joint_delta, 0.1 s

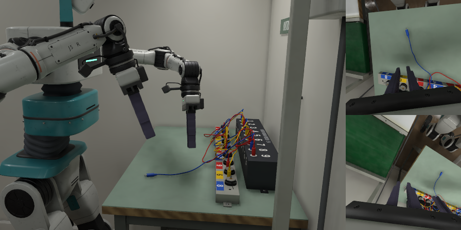R joints 60 75 -41 132 87 -93 33, 397 -287 1029, 32 12 -94, -34 94 0, 22. L joints 85 23 -92 91 87 -72 79, 488 11 902, 6 -24 -97, -18 95 -25, 22. Torso joints 378. Base. Camera 551 -1053 1251, -12 97 -22, 99 12 1

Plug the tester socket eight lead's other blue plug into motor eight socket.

L464477522409613436436500 B500500500
